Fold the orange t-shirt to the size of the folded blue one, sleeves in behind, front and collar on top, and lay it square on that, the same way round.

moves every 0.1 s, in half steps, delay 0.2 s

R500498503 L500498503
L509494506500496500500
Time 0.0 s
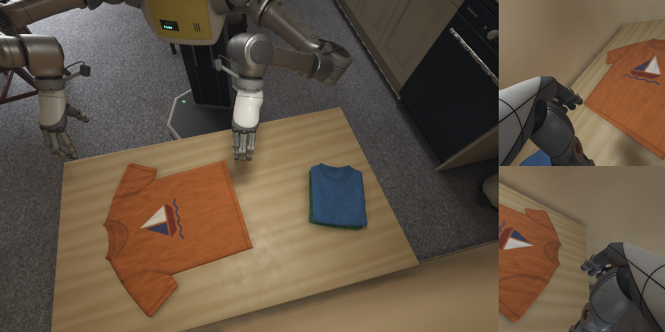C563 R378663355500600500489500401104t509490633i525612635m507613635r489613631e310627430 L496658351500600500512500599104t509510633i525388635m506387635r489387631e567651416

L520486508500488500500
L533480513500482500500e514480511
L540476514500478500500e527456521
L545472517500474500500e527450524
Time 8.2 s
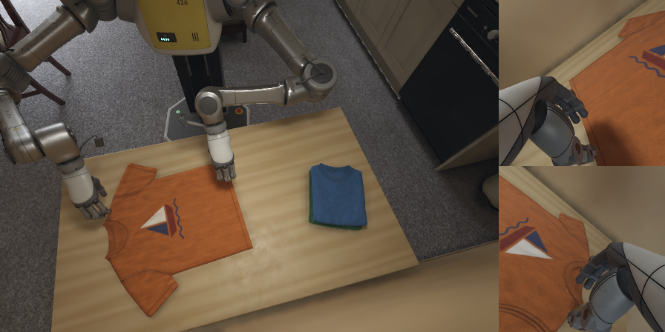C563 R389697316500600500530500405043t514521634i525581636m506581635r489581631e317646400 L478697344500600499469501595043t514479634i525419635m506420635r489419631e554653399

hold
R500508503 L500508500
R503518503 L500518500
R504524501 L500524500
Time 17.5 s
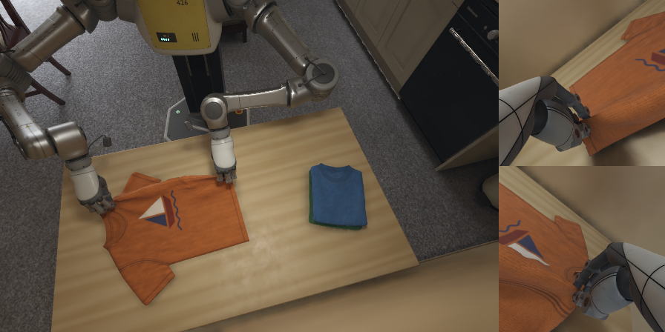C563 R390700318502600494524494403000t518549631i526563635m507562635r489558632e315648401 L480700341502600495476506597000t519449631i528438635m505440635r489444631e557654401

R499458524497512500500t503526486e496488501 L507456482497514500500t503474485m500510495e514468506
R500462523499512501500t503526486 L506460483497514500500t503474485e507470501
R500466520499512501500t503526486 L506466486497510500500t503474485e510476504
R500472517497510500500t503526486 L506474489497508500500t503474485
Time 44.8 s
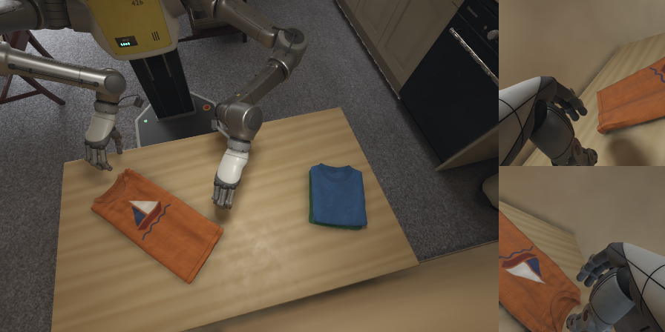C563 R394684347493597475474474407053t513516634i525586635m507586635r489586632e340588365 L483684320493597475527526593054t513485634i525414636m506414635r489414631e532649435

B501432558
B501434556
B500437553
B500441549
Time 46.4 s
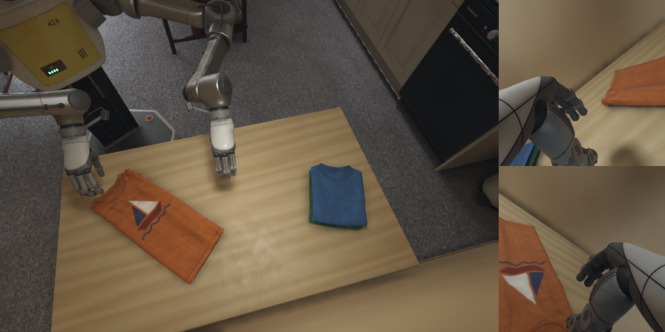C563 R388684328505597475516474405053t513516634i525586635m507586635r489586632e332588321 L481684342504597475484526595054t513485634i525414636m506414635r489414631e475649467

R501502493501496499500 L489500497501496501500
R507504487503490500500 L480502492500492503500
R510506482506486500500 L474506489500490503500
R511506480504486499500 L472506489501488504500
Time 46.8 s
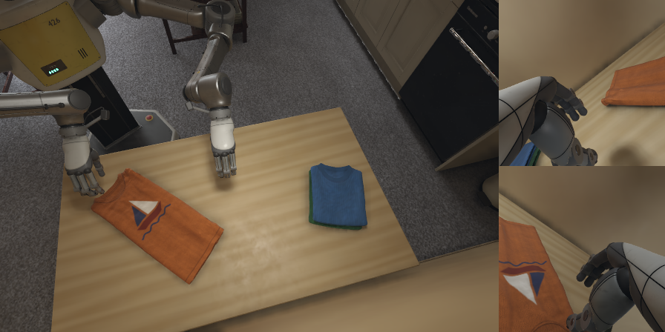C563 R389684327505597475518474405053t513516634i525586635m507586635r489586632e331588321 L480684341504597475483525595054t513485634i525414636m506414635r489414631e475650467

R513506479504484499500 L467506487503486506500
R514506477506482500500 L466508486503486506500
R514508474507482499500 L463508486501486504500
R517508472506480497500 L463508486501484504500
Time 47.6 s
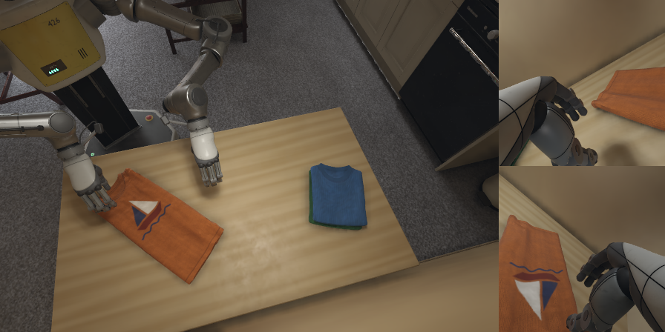C563 R396688317510598486542483411053t513516634i525586635m507586635r489586632e319590315 L466688335502598478461521590054t513485634i525414636m506414635r489414631e471658456

R521510470508478497500 L457510483503482506500
R520512469507478499500 L456510482501482507500e480512458
R521510470507478499500 L457510483503482508500
R521510470508478497500 L457510483504482507500
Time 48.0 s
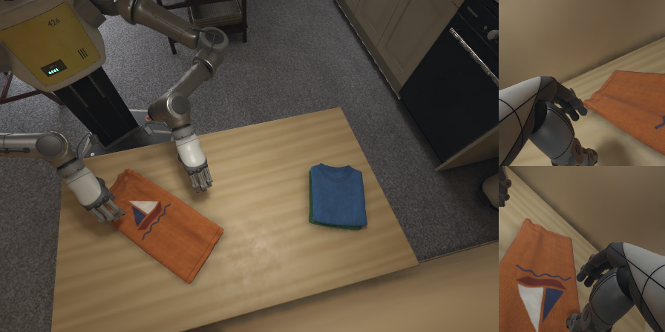C563 R401691311512599493557487418053t513516634i525586635m507586635r489586632e313594312 L457691331499598480448517584054t513485634i525414636m506414635r489414631e467663448

R521512470508478497500 L459510485503482506500
R521510470507478499500e506512497 L460510483503482506500
R521508473507478499500e510510499 L462510485501484507500
R520508474507480499500 L463508486501484507500
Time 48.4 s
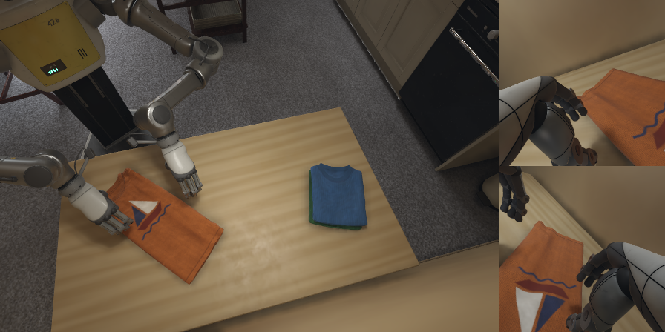C563 R406694304513599501570492429053t513516634i525586635m507586635r489586632e310597311 L448694327497598481436512576054t513485634i525414636m506414635r489414631e463666439

R518508476507482499500 L465508487501484504500
R518508476506482497500 L466508486501486504500
R518508479506484497500 L470506487501488504500
R514506480506486497500 L473506490501488504500
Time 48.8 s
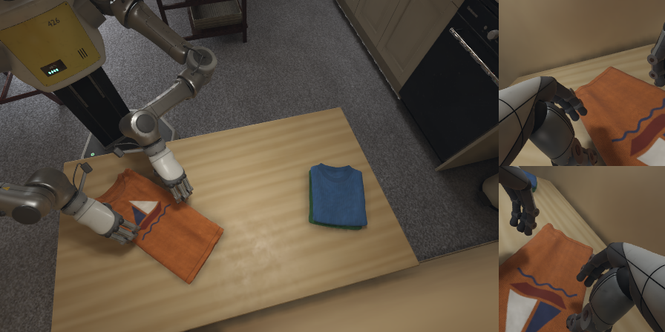C563 R410696298512599509580495440053t513516634i525586635m507586635r489586632e311599310 L440696324494598482426508567054t513485634i525414636m506414635r489414631e457669431

R513506484506486497500 L476506493501490504500
R510504487504488499500 L479504493501492504500
R506502494 L489500497
L496498501500498500500
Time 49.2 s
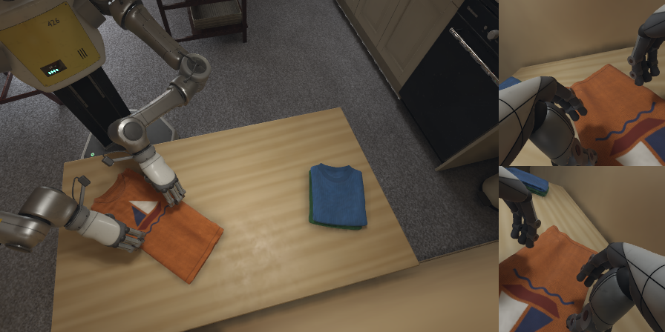C563 R414698294512598514586497450053t513516634i525586635m507586635r489586632e308611306 L434698321492598483421504561054t513485634i525414636m506414635r489414631e452671426

hold
hold
hold
hold
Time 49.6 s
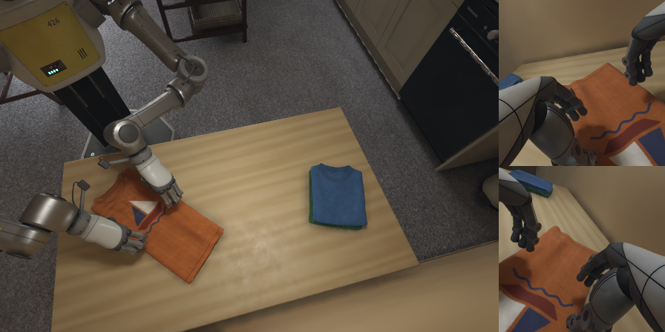C563 R415699292512598515588497452053t513516634i525586635m507586635r489586632e308615305 L432698320492598483419503559054t513485634i525414636m506414635r489414631e451671424

L501500504
R501498504
hold
hold
hold
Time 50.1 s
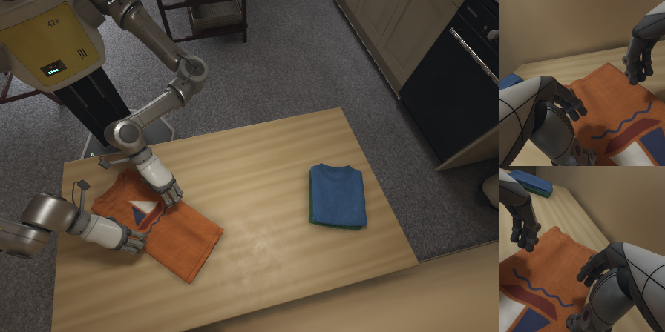C563 R415699293512598515588497452053t513516634i525586635m507586635r489586632e308615305 L432698320492598483419503559054t513485634i525414636m506414635r489414631e451671424

R499508504e508508500 L500510503e501500501
R500520506e511512500 L500522503
R501528504e513520499 L501528501
R500532503 L500530503
R499532504 L500530503
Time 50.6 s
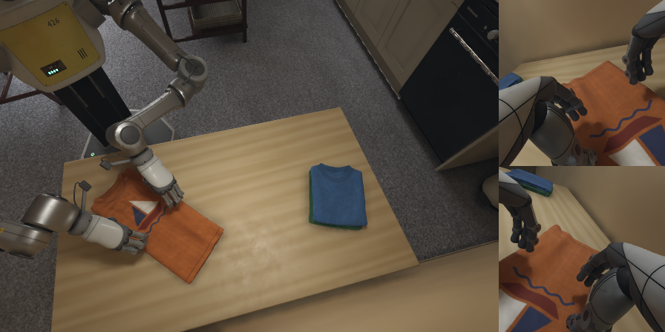C563 R415701293512598515588497452053t513516634i525586635m507586635r489586632e309615305 L432701320492598483419504559054t513485634i525414636m506414635r489414631e451672425

R499528504 L500528503
R500524503 L500524503
R501520504 L500520503
R501514504 L500516503
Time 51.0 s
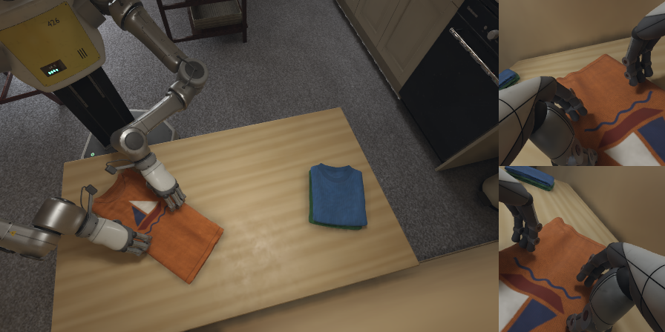C563 R415708293512598515588497452053t513516634i525586635m507586635r489586632e310619305 L433708320492598483419503559054t513485634i525414636m506414635r489414631e450675426

R500512503 L500512503
R500508503 L500510503
R500506503 L500508503
R499504504t500499499m500501500 L500506503
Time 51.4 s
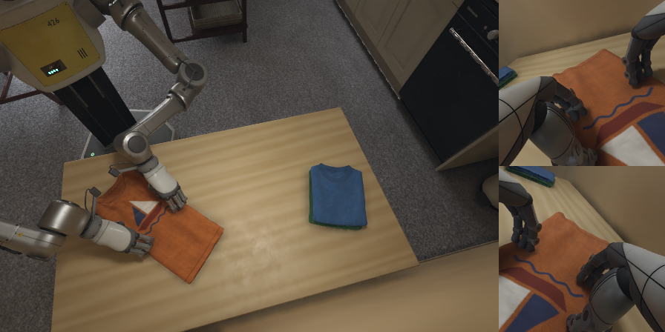C563 R415712293512598515588497452053t513516634i525586635m507586635r489586632e311622305 L433712320492598483419504559054t513485634i525414636m506414635r489414631e449677427

hold
hold
Rm499500500 Lt500500499
R500502503t500501500i500498500m499499500r500498500 Lt501497500i500502500m500502500r500502500
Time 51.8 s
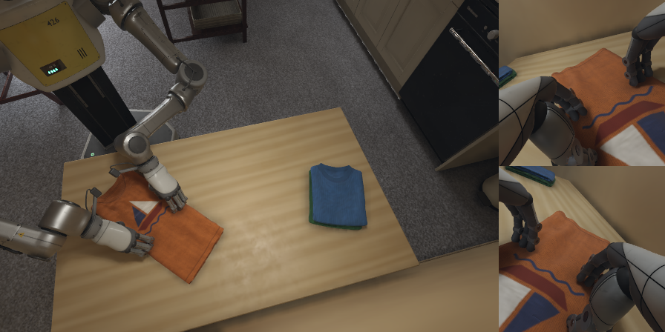C563 R415713293512598515588497452054t513516633i525586635m507586635r489586632e312622305 L433713320492598483419503559054t513485634i525414636m506414635r489414631e449678427

Rt500504500m500499500r500496500 L500504503t501495500m500501500r500505500
Rt501513499i500493499m500497500r500495500 Lt501488499i500505499m500503499r500506500
Rt502522497i499488498m500494499r500496500 Lt501482497i500509498m500504499
Rt502525495i499486498m500492499r500496500 Lt502479496i499511498m500506499r500503500
R500502503t501516497m500492499r500494500 Lt501485497i499509499m500506500r500503500
Rt499503500i500496500m500493500r500493500 Lt499495499i500504500m500505500r500504500
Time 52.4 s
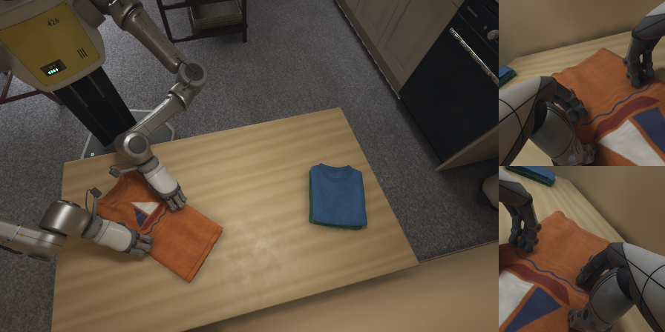C563 R415713293512598515588497452037t515527633i525578634m506583635r489582632e312623305 L433713321492598483419503559040t515475633i525420635m506417634r489419631e449678427

Rt498496501r500494500 Lt498501501m500504500r500505500
Rt498493502i500502501m500499501r500498500 Lt498505502i500498501m500502501r500502500
Rt497488503i501506501m500502501r500503500 Lt498510503i500496501m500500501r500498500
Rt497486503i501509501m500504501r500506500 Lt498513502i501494501m500498501r500496500
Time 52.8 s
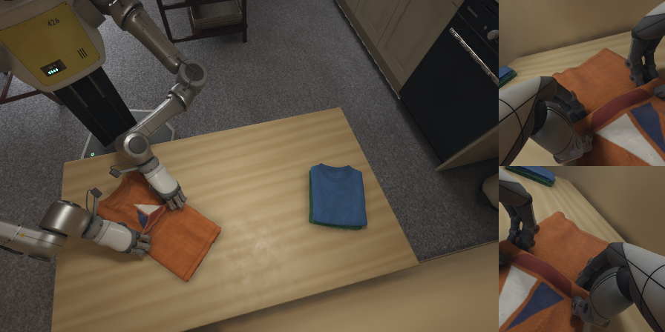C563 R415713293512598515588496452017t517539631i524569634m507575634r489574632e312623305 L433713320492598483419504559021t517463631i524428634m507422634r489424631e449678427

Rt498488502r500506500 Lt498512502
Rt498490501m500504501 Lt498510501r500497500
Rt499492500m500503501 Lt499508501r500499500
Rt499493500m500503501
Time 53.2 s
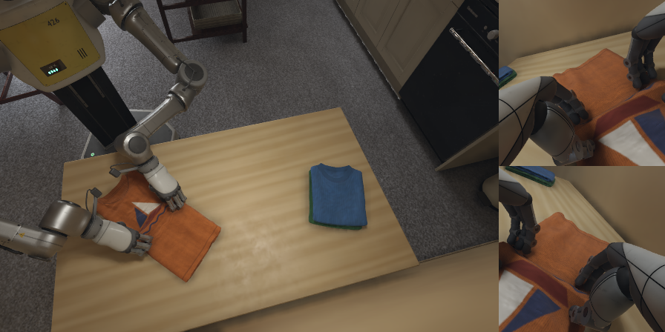C563 R415713293512598515588496452034t515527634i525578635m507577635r489578632e312623305 L433713321492598483419504559035t515474634i525422635m507422635r489421631e449678427

Rt500499501m500500501r500498500 Lt500501500i500501500m500501500r500502500
Rt500503500r500496500 Lt500496500r500505500
Rt501511499i499495500m500498500r500495500 Lt501491499i499503500m500502500r500506500
Rt502520496i499490499m500495499r500496500 Lt501486497i499506499m500503499r500504500
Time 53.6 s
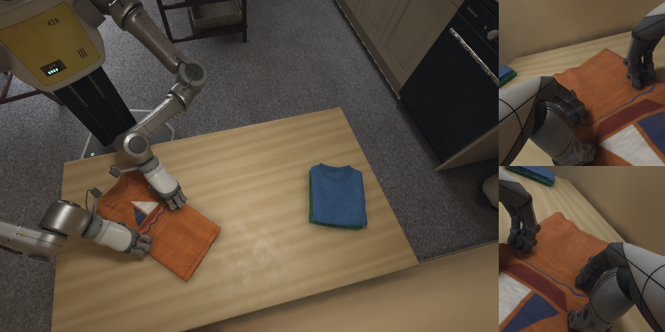C563 R415713293512598515588497452040t514522634i525579635m507578635r489579632e312623305 L433713320492598483419504559039t514477634i525422635m507422635r489421631e449678427

Rt502523494i499487497m500492498r500497500 Lt501485496i499508498m500504499r500503500
Rt501517495i499490497m500492498r500496500 Lt501487496i500508498m500505499r500503500
Rt499506498i500495499m500494499r500495500 Lt500490498i500506499m499505500
Rt498499501i500499501m500497500 Lt500491498i500506499m499505499r500502500
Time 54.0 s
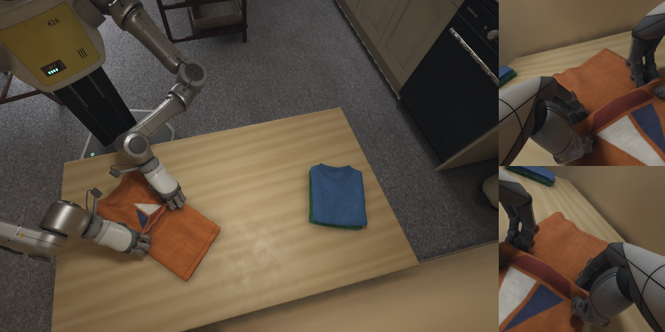C563 R415713293512598515588496452011t518543630i524567633m507573634r489573631e312623305 L433713320492598483419504559019t517463631i524430634m507425634r489427631e449678427

Rt498499501r500497500 Lt500490497i499507499m500506499r500502500
Rt498499501i500499500m500498501r500497500 Lt499492498r500503500
Rt499502500i500497499m500497500r500497500 Lt499493498i499506499m500505500r500503500
Rt499503500r500497500 Lt499493498m500504500r500504500
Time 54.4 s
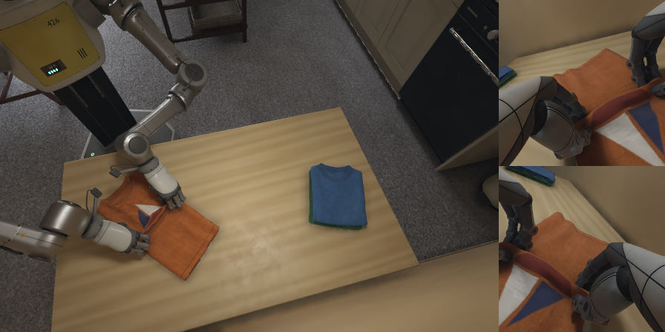C563 R415713293512598515588496452008t518544630i524566634m507569633r489569631e312623305 L433713320492598483419504559005t518455630i524435633m506430633r489430631e449678427

Rt499505499i500496500m499496500r500497500 Lt500492497i500507498m500505499
Rt500509496i499493498m499495499 Lt500492497r500503500
Rt500513495i499491498m500494499r500498500 Lt500489496i499509497m500505499r500503500
Rt501514494i499490496m500494498r500498500 Lt501485494i499511497m499506499
Rt501518492i499487496m500493498 Lt501481492i498513496m499507498
Rt502521490i498485494m499492497r500498500 Lt502478489i498515494m499509497r500502500
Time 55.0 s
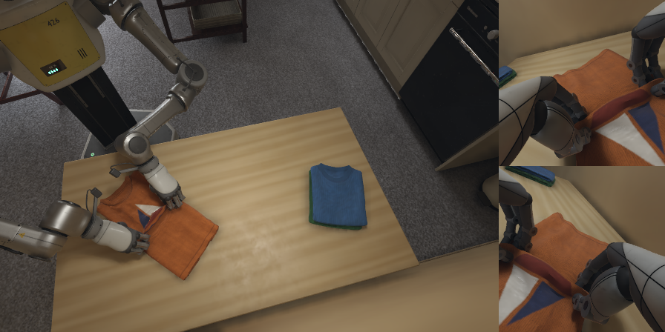C563 R415713293512598515588496452003t518545631i524564634m507565634r489564632e312623305 L433713320492598483419504559003t518454630i524436634m507434634r489435631e449678427

Rt502523489i498484494 Lt502477489i498516494m500509497r500502500
Rt502524488i498483493m500491497r500498500 Lt502477488i498517493m500509497r500502500
Rt502524488 Lt502476488i498518493m500510496r500502500
Rt502524488i498482493m500490497r500498500 Lt502476488r500502500
Rt502525488 Lt502476488
Rt502525488i497481493m499490496r500498499 Lt502475487i498519492m500510496r500502500
Rt502526487r500497499 Lt502475487
Rt503526487m499489496 Lt502475487
Rt503526487i498480492 Lt502475487
Rt503526487 Lt502475487m499511496
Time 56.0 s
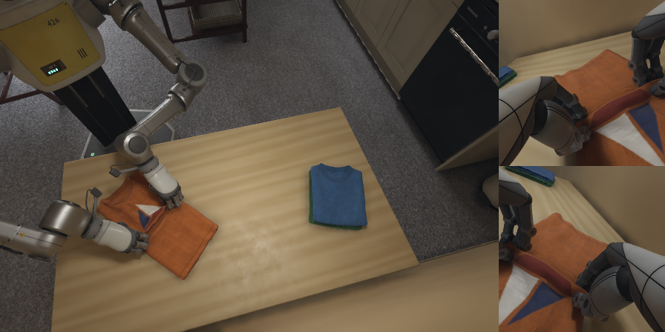C563 R415713293512598515588496452001t518546631i523564635m506564635r489560631e312623305 L433713320492598483419504559000t518453631i526437635m507435634r489440632e449678427

Rt503527486i499479491 Lt502475487
Rt503527486m500489495r500498500 Lt502475487
Rt503527486 Lt502475487
Rt503527486 Lt502475487r500501500
Rt503527486i494481492 Lt502475487
Rt503527486 L499502501t502475487
